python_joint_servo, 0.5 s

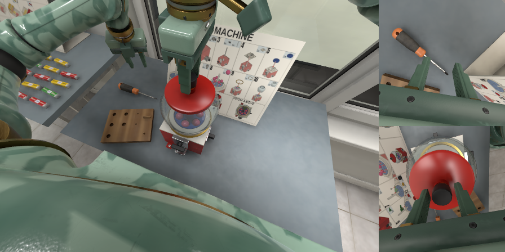R joints 119 -5 -77 91 148 -125 54, 386 100 278, 0 1 -100, -100 0 0, 42. L joints 80 65 -58 111 114 -123 -67, 520 371 149, 18 12 -98, 50 -87 -2, 40. Torso joints 207. Base. Head 21 63. Camera 185 23 479, 42 16 -89, 37 -93 0
right.servo_j([2.071, -0.095, -1.349, 1.597, 2.590, -2.177, 0.937])
right.gripper.move(0.042)
left.servo_j([1.393, 1.138, -1.012, 1.939, 1.998, -2.151, -1.176])
left.gripper.move(0.040)
torso.move(0.207)
base.move(0.000, 0.000, 0.000)
head.move(0.375, 1.103)

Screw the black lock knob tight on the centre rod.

right.servo_j([1.964, -0.126, -1.242, 1.606, 2.611, -2.376, 0.055])
left.servo_j([1.396, 1.138, -1.012, 1.940, 2.001, -2.153, -1.174])
head.move(0.374, 1.103)
